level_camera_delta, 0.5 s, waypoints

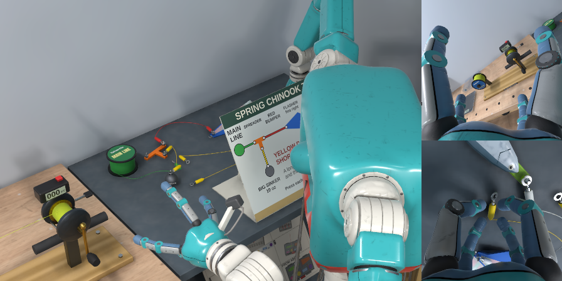R 247 1235 1914, -1 100 -4, -84 -3 -55, 26, tips 0 -20 123, 20 0 123, 0 20 123, -20 0 123. L -89 827 941, -64 7 76, 76 -5 64, 126, tips 0 73 123, 73 0 123, 0 -73 123, -73 0 123. Base. Camera 1258, -1 57 82, 100 3 0

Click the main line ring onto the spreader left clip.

R500510499500500500501t500501500i500500501m500500500r500500500 L500500500500500500500 B500500500
